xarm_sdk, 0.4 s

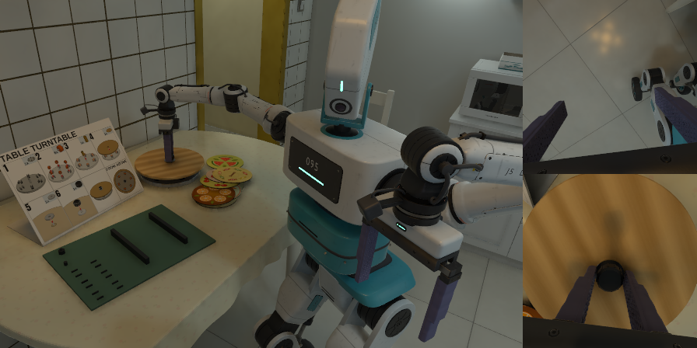R 241 -794 85, 0 0 -100, -48 -88 0, 40. L 270 385 342, 0 0 -100, 0 -100 0, 128. Base. Camera 717 690 820, -47 -75 -47, -86 51 5
right.set_servo_cartesian([241.4, -794.0, 85.1, 180.0, -0.1, -28.6])
right.set_gripper_position(266)
left.set_servo_cartesian([269.8, 385.3, 342.5, 179.9, 0.0, 0.1])
left.set_gripper_position(850)
base.move(0.0, 0.0, 0.0)

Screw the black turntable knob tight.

right.set_servo_cartesian([241.5, -794.0, 85.2, 180.0, -0.1, -21.9])
right.set_gripper_position(323)
base.move(-0.1, 0.0, 0.0)
